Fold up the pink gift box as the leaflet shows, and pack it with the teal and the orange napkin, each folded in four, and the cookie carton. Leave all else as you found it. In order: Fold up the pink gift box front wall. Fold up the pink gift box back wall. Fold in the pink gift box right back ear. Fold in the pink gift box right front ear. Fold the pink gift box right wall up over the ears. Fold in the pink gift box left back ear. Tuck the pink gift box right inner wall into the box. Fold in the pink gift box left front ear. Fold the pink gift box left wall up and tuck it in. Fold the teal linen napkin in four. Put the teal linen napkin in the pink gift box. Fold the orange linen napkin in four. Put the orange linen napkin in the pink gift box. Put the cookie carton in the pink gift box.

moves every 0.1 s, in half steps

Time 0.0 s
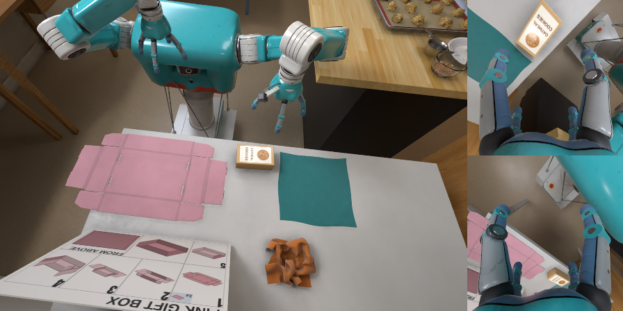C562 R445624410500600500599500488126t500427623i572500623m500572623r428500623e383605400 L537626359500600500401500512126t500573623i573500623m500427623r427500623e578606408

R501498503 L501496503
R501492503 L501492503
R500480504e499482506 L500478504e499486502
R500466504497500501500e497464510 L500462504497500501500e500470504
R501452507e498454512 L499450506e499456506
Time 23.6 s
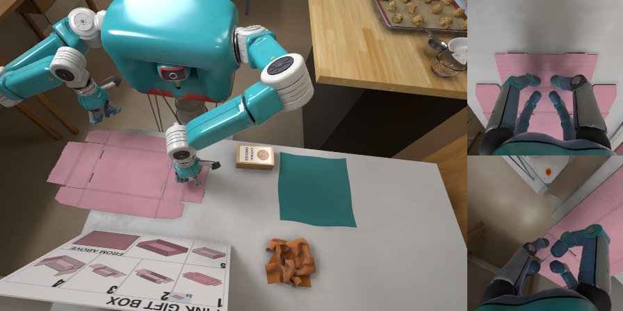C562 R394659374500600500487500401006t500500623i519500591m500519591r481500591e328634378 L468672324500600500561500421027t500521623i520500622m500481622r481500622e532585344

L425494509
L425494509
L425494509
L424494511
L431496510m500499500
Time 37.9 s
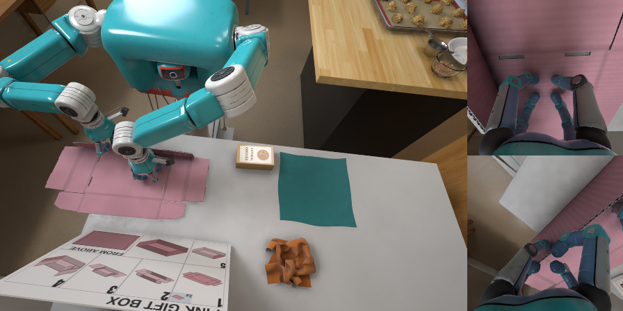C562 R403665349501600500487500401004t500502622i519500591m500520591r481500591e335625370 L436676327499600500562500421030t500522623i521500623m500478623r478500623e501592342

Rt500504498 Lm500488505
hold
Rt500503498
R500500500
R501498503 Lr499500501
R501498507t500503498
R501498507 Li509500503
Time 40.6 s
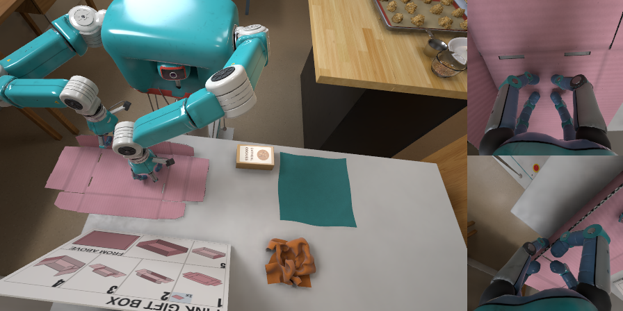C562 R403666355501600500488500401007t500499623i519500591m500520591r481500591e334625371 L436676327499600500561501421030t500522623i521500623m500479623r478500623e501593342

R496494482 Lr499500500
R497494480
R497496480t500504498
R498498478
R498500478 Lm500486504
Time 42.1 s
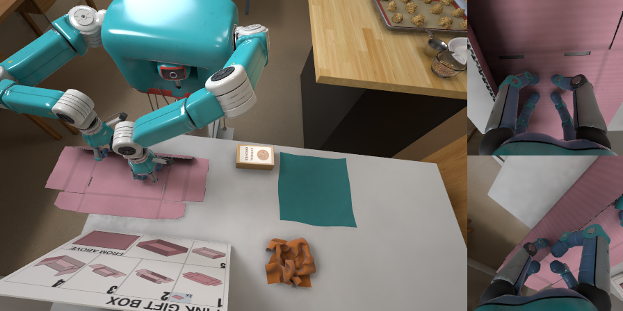C562 R402667345501600501488501401007t500500624i519500591m500520591r481500591e336625370 L436676327499600499561500421030t500522623i521500623m500478623r478500623e501593342

Rt500506496
R499498497
R500494504
R500490513t500506496 Lm500485504
R499490515
R500490513
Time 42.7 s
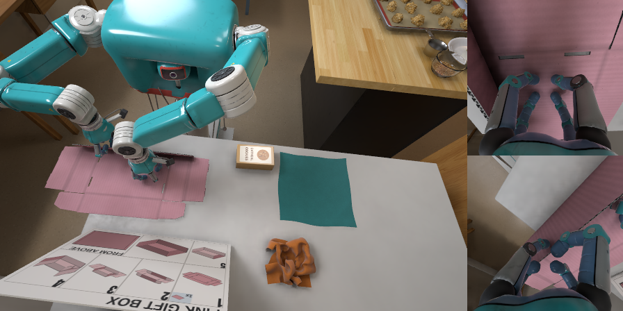C562 R403665348501600500488500401005t500501622i519500591m500520591r481500591e335625370 L436676327499600499561500421030t500522623i521500623m500478623r478500623e501592342

R501490512t500505498 Li513500504
R501492512
R501492512t500504498
R499492511t500503498
R499490511e497486501
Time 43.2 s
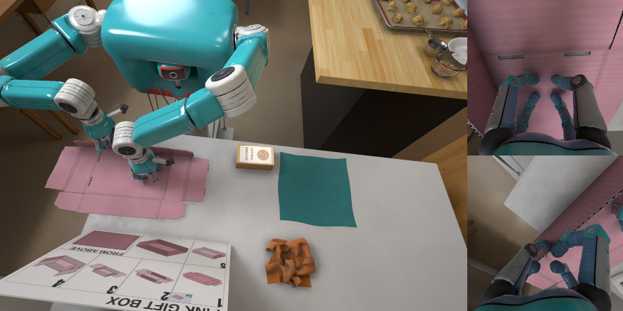C562 R403664351501600500487500401004t500503622i519500591m500520591r481500591e335624370 L436676327499600500561500421030t500522623i521500623m500478623r478500623e501592342

R499488511t500502499e497478501
R501486507t500501499e497474501
R500484504e496476503
R498480504t500501499
R495480502500498500500t500500499
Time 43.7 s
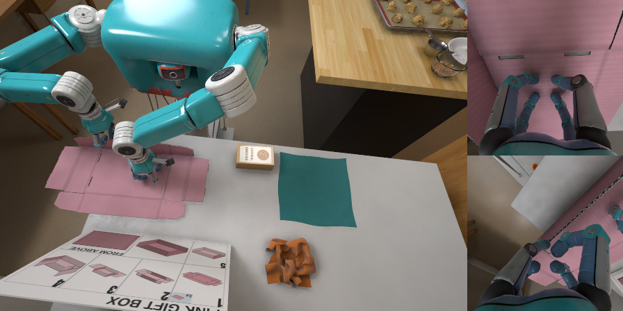C562 R403660353501600500487500401004t500502622i519500591m500520591r481500591e334618371 L436676327499600499561500421030t500522623i521500623m500478623r478500623e501592342

R491482495500488500500t500499500
R487484491500476500500t500498501 Lr499500500
R483486486500472500500t500498502
R480486482500472500500
R480486482500470500500 Li514500505
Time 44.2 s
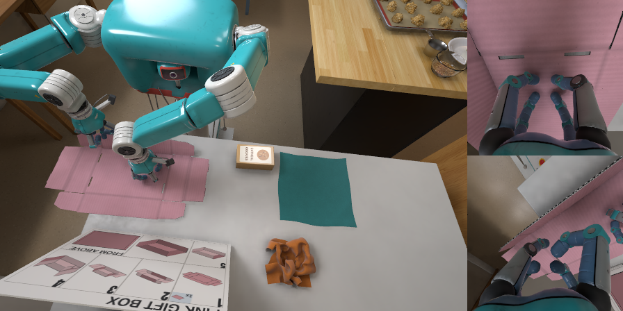C562 R398656350501600500510500400006t500500623i519500591m500520591r481500591e332616373 L436676327499600500561500421030t500522623i521500623m500478623r478500623e501592342

R482486483500470500500
R483486482500472500500 Lm500485505
R484488480500472500500
R485492478500468500500
R487494477500464500500
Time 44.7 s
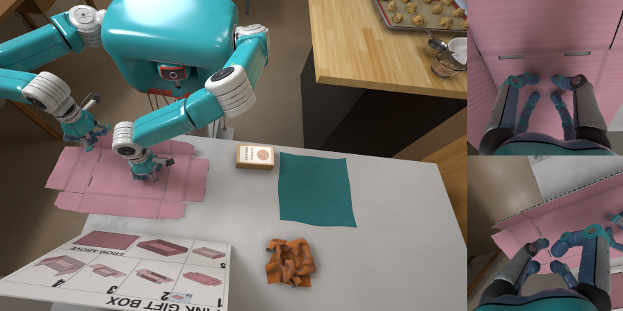C562 R394654345501600500535500406006t500500623i519500591m500520591r481500591e330616374 L436676327499600500561500421030t500522623i521500623m500478623r478500623e501593342

R490496476500462500500 Lr501500500
R493498476500462500500e504488497 Lm500484504
R491498475499464502500e500478500
R491496475497464501500e500486500 Li515500504
R493496476500464500500e505498496
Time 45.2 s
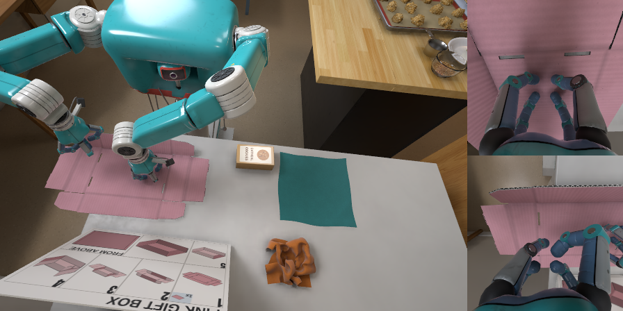C562 R392653338500600500567500426006t500500623i519500591m500520591r481500591e331613374 L436676327499600500561500421030t500522623i521500623m500478623r479500623e501593342

R493496476500462500500e505500496
R491498475500462500500
R493498476500466500500 Lr499500500
R495498484500478500500
R498498495
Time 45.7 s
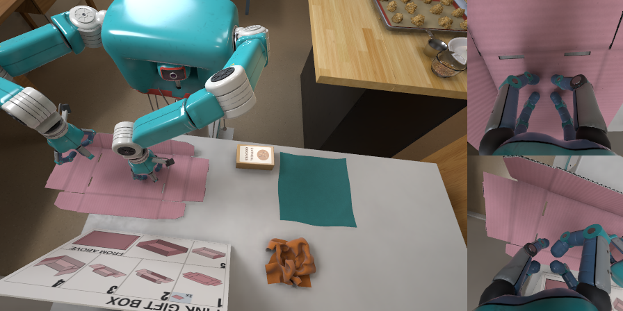C562 R390653333500600501585500447006t500500623i519500591m500520591r481500591e332614372 L436676327499600500561500421030t500522623i521500623m500478623r478500623e501593342

hold
Lm500484505
hold
hold
Li516500505
R498496499
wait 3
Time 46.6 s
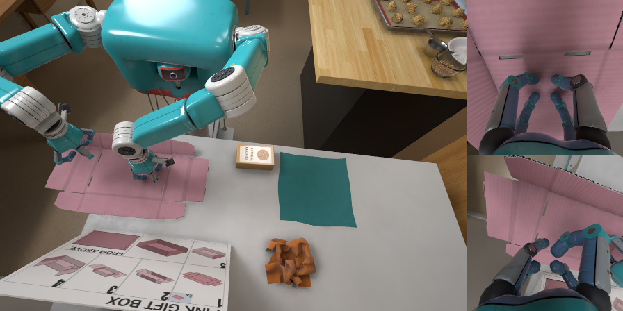C562 R390653333500600500585500447006t500500623i519500591m500520591r481500591e332614373 L436676327499600500561501421030t500522623i521500623m500478623r478500623e501593342

R497498489500484500500
R493498478500470500500
R494498474500464500500
R493496476498462499500
R493496476498462499500
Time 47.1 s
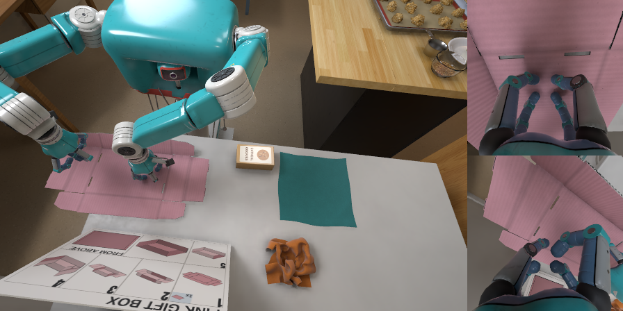C562 R388653328500600500596500473006t500500623i519500591m500520591r481500591e333614371 L436676327499600500561501421030t500522623i521500623m500478623r478500623e501593342

R491498475500464500500
R492498473500464500500 Lm500483504
R494498474500462500500 Li517500504
R493498476500462500500
R494500474500464500500
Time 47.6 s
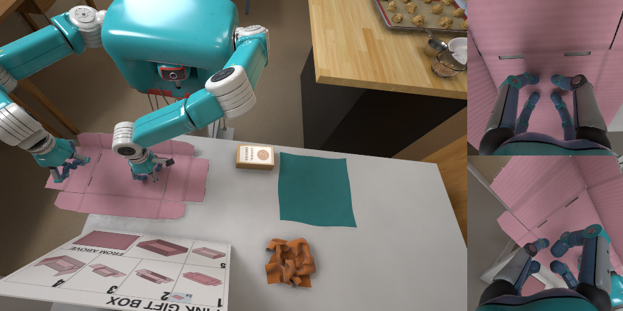C562 R386653321501600501600499507006t500500623i519500591m500520591r481500591e336615369 L436676327499600500561500421030t500522623i521500623m500478623r478500623e501593342

R495502472498464499500 Lm500483505
R497504471497462501500 Lr501500501
R499504472499462502500
R502506471500462500500
R500508470500462500500
